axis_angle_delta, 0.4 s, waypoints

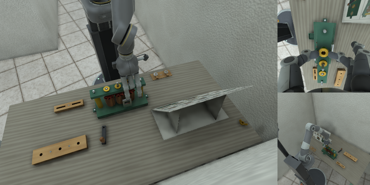R 535 -57 198, -1 0 -100, 99 -16 -1, 26, tips 0 -26 159, 30 95 176, 0 23 160, -30 95 176. Base. Camera 976 -217 781, -50 25 -83, 45 89 0

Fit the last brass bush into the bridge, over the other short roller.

position: 0.0 0.0 -2.6; rotation: 0.65 0.70 -0.30 0.1; gripper: 1.1; thumb: 0.0 1.5 -0.8; index: 0.0 0.0 0.0; middle: 0.0 -2.2 -1.2; ring: 0.0 0.0 0.0
base: 0.0 0.0 0.0
